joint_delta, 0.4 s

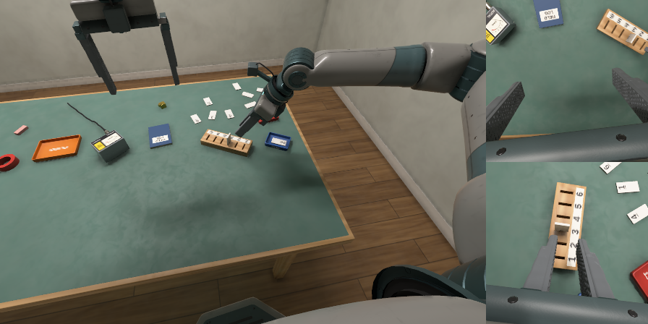R joints 89 51 -98 112 81 -51 10, 635 -166 91, 31 42 -85, 81 -59 0, 28. L joints 108 20 -91 84 -74 97 -115, 637 63 289, 0 0 -100, 0 -100 0, 128. Torso joints 659. Camera 129 -22 578, 60 -17 -78, -28 -96 0

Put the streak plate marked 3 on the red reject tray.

R420545528537391653533500
